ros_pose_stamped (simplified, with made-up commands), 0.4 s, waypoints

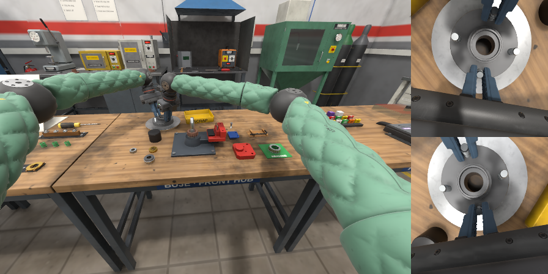R 937 125 54, 22 21 -95, 70 -71 0, 11. L 1006 193 53, -22 -22 -95, -70 71 0, 11. Base. Head -6 31. Camera 160 -6 409, 84 -9 -53, -10 -99 0
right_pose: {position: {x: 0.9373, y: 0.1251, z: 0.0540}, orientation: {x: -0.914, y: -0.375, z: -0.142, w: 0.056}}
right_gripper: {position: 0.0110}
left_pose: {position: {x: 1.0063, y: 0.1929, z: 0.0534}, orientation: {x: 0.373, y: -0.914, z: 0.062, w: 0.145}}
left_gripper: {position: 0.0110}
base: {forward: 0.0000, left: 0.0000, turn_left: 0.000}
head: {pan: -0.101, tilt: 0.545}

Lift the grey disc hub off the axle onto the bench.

right_pose: {position: {x: 0.9360, y: 0.1248, z: 0.0529}, orientation: {x: -0.914, y: -0.375, z: -0.144, w: 0.057}}
right_gripper: {position: 0.0000}
left_pose: {position: {x: 1.0064, y: 0.1927, z: 0.0509}, orientation: {x: 0.376, y: -0.914, z: 0.060, w: 0.144}}
left_gripper: {position: 0.0000}
